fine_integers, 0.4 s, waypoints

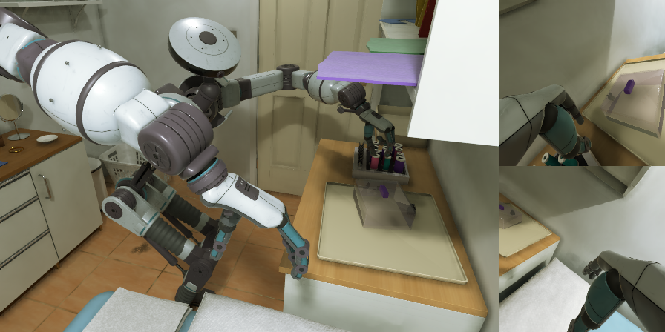R 472 -684 290, 0 0 -100, 100 0 0, 119, tips 21 -14 152, 30 130 154, 6 130 155. L 810 152 147, 18 -10 -98, -85 48 -20, 17, tips 21 -32 153, 23 -85 155, 9 -54 93. Base. Camera 551 -1133 701, -18 87 -45, 98 20 0
47187,-68420,28980,22217,22189,-32,11900,2127,-1355,15192,2995,12957,15361,573,13026,15452,81008,15243,14671,-15250,26114,-2624,1685,2110,-3217,15348,2295,-8457,15490,883,-5427,9288,0,0,0

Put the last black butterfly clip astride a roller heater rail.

47207,-68453,28971,22220,22189,1,11900,2124,-1353,15192,2996,12954,15362,572,13023,15453,86530,4524,14802,-9194,29717,-1474,1706,2123,-3196,15351,2211,-8467,15487,879,-5429,9228,-5,19,1
